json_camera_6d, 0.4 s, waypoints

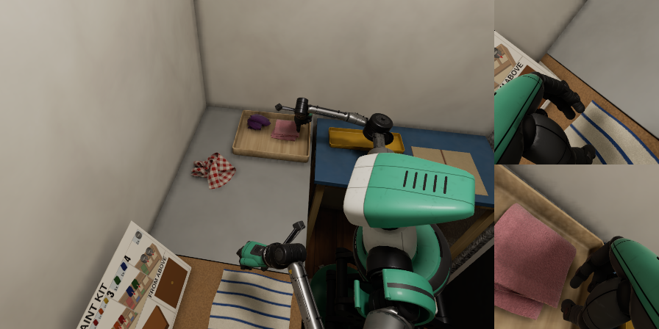R 254 -178 1522, 6 71 70, 27 -69 67, 7, tips 16 30 123, 16 61 124, 6 44 73, -10 41 65, -21 39 59. L 26 304 962, 0 68 74, 85 38 -35, 40, tips 14 -19 125, 23 -74 125, 6 -74 125, -10 -40 66, -21 -39 60. Base. Camera 1861, 0 -68 -73
{"right": {"position": [0.254, -0.178, 1.522], "rotation": [-0.960, -0.150, 0.235, 0.272, -0.689, 0.672], "gripper": 0.007, "thumb": [0.016, 0.030, 0.123], "index": [0.016, 0.061, 0.124], "middle": [0.006, 0.044, 0.073], "ring": [-0.010, 0.041, 0.065], "little": [-0.021, 0.039, 0.059]}, "left": {"position": [0.026, 0.304, 0.962], "rotation": [0.519, -0.629, 0.578, 0.855, 0.381, -0.353], "gripper": 0.040, "thumb": [0.014, -0.019, 0.125], "index": [0.023, -0.074, 0.125], "middle": [0.006, -0.074, 0.125], "ring": [-0.010, -0.040, 0.066], "little": [-0.021, -0.039, 0.060]}, "base": [0.000, 0.000, 0.000]}

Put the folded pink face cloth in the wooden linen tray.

{"right": {"position": [0.258, -0.174, 1.522], "rotation": [-0.960, -0.149, 0.238, 0.272, -0.708, 0.652], "gripper": 0.015, "thumb": [0.015, 0.025, 0.125], "index": [0.015, 0.068, 0.125], "middle": [0.006, 0.044, 0.075], "ring": [-0.010, 0.040, 0.066], "little": [-0.021, 0.039, 0.060]}, "left": {"position": [0.026, 0.304, 0.962], "rotation": [0.519, -0.629, 0.578, 0.855, 0.381, -0.353], "gripper": 0.040, "thumb": [0.015, -0.019, 0.125], "index": [0.023, -0.074, 0.125], "middle": [0.006, -0.074, 0.125], "ring": [-0.010, -0.040, 0.066], "little": [-0.021, -0.039, 0.060]}, "base": [0.000, 0.000, 0.000]}
